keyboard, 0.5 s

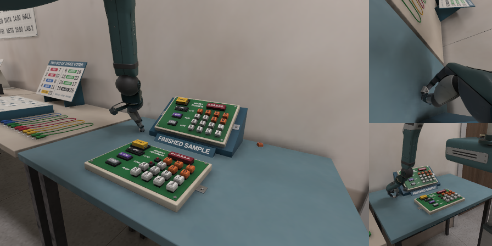R -175 256 750, 36 91 19, -46 0 89, 6, tips 15 31 124, 16 61 125, 7 43 72. Base. Camera 272, 2 29 96, 100 -5 0

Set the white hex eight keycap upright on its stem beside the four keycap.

> a15 f1 s7 i3 q6 l4 x3
